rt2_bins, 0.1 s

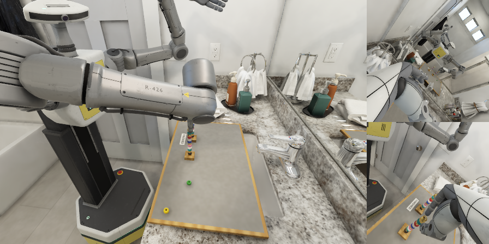R 604 -123 167, 0 -1 -100, -27 96 -1, 10, tips 16 32 134, 16 69 135, 7 47 80, -11 43 71. L 610 227 551, 50 -85 -20, -77 -53 35, 104, tips 9 10 133, 25 -112 135, 7 -113 135, -11 -113 131. Base. Camera 716 -609 512, -23 80 -55, 97 26 -2

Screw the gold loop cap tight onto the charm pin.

0 128 128 128 128 127 170 231 128 128 128 128 128 128 128 128 128 128 128 128 128 128 128 128 128 128 0 128 128 128 128 128 128 128 128 128 128 128 128 128 128 128
